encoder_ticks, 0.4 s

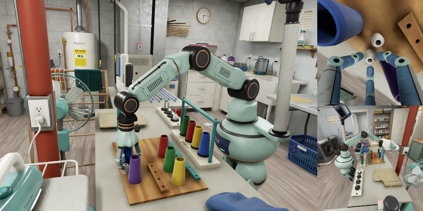R joints -17 53 63 -3 56 -93, 598 185 54, 0 0 -100, -36 93 0, 34, tips 0 -25 146, 21 12 147, -21 13 147. Torso joints 270. Base. Camera 683 919 525, -26 -92 -29, -97 25 5
1859,2646,2770,2017,2688,986,34,0,-25,146,21,12,147,-21,13,147,270,0,0,2048

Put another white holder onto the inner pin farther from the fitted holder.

1860,2660,2770,2016,2674,987,8,0,-18,146,13,7,147,-15,9,146,270,0,0,2048
